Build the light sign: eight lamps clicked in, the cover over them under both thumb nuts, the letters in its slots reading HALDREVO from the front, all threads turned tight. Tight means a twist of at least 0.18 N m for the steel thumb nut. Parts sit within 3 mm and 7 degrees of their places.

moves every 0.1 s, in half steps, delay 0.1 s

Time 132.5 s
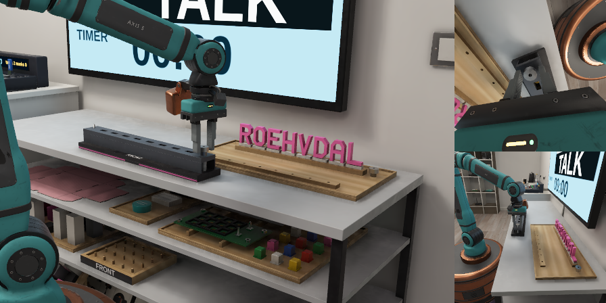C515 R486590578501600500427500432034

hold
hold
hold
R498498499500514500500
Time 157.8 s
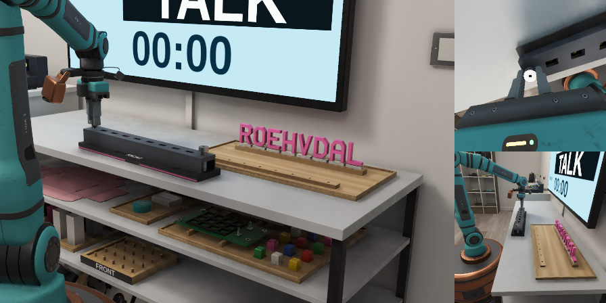C515 R399590647500600500564500423023

R498498499500630500500
R498498499500632500500
R498498499500634500500
R498498499500634500500
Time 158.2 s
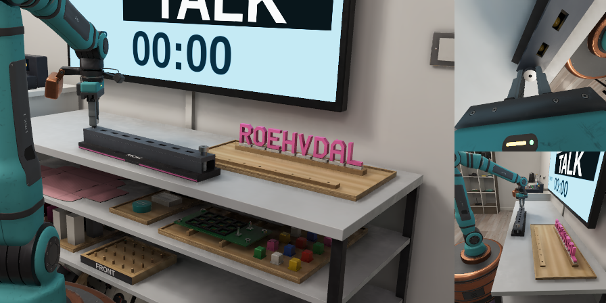C515 R399590647500600500495500400023

R498498499500634500500
R498498499500632500500
R498498499500632500500
R498498499500634500500
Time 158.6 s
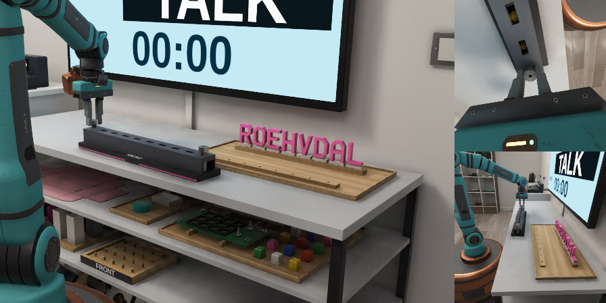C515 R399590647500600500427500432023

R498498499500634500500
R498498499500634500500
R498496499500632500500
R498496499500632500500
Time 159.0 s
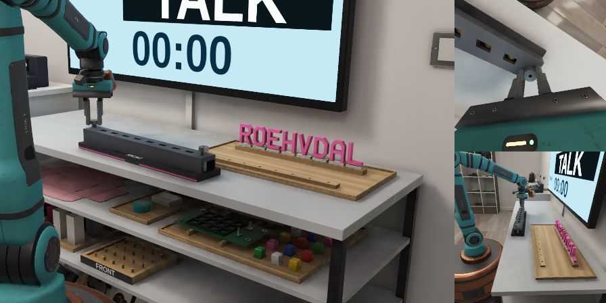C515 R399590647500600500401500512023

R500496500500634500500
R500496500500634500500
R500496500500634500500
R500496500500632500500
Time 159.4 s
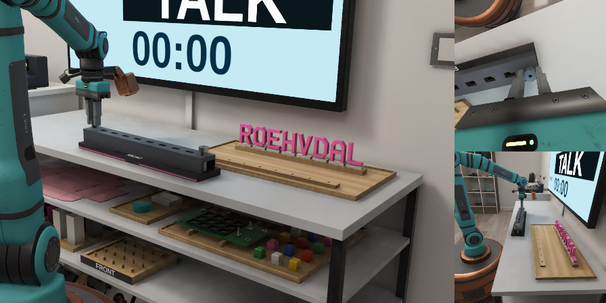C515 R399590647500600500438500578023

R501496498500632500500
R501496498500634500500
R500496497500634500500
R500496497500634500500
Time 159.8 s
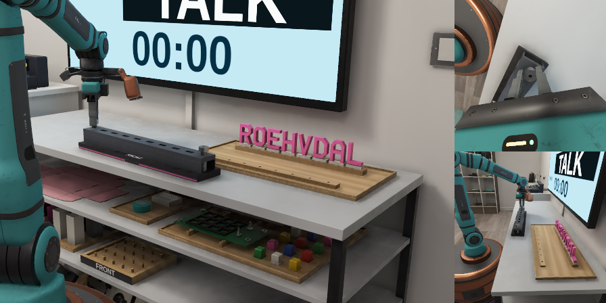C515 R399590647500600500500500600023

R500496497500632500500
R500496497500632500500
R500496497500630500500
R500496497500616500500
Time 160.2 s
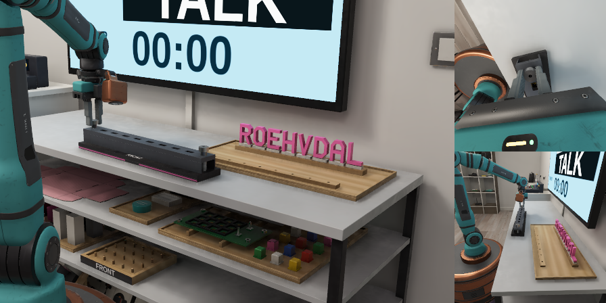C515 R399590647500600500576500565023

R500496497500594500500
R500496497500558500500
R500496497500530500500
hold
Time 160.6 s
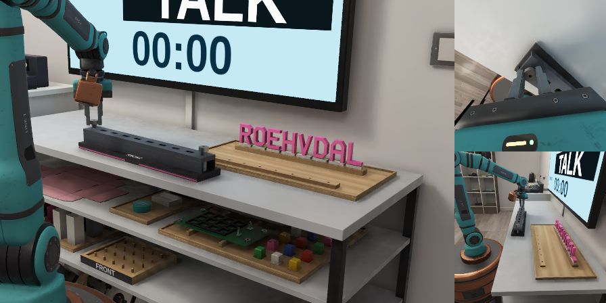C515 R399591647500600500598500522023

hold
hold
hold
R500496497500498500511
hold
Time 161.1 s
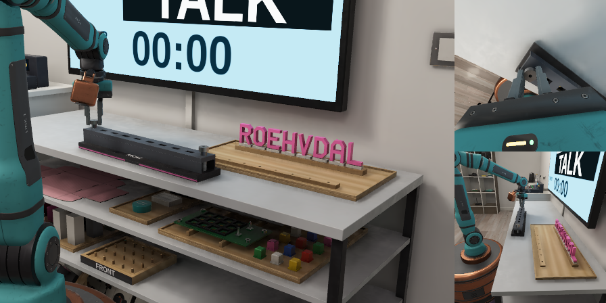C515 R399591647500600500599500517023

hold
hold
R498498499500486500500
R498498499500460500500
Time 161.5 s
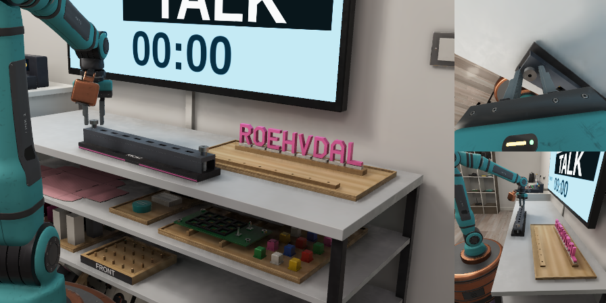C515 R399590647500600500598500519034

R498498499500426500500
R500498497501396498500
R500498497501378498500
R500496497501370498500
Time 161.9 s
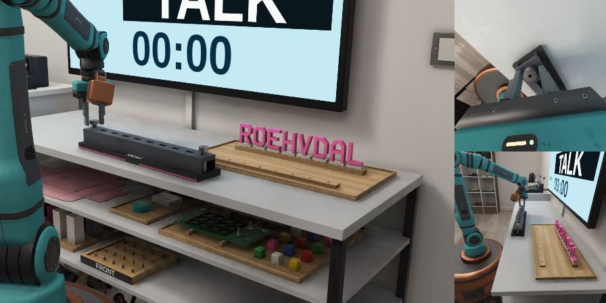C515 R399590647500600500582500558034

R498496499500368500500
R498498499500368500500
R498498499500368500500
R500498497501366498500
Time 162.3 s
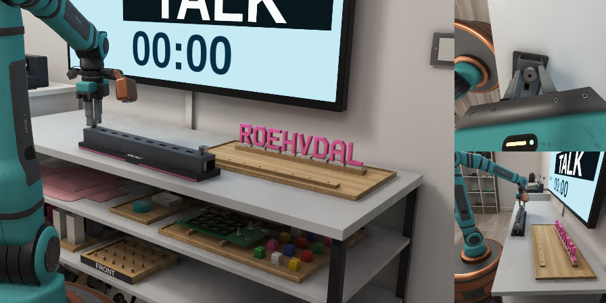C515 R399590647500600500519500598034

R500496497501366498500
R500498497500366500500
R500498497500368500500
R500498497500368500500
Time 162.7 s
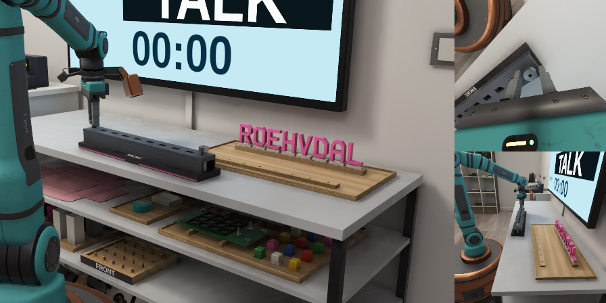C515 R399590647500600499445501583034

R500496497502368501500
R500496497502366501500
R498498499502366501500
R498498499500366500500
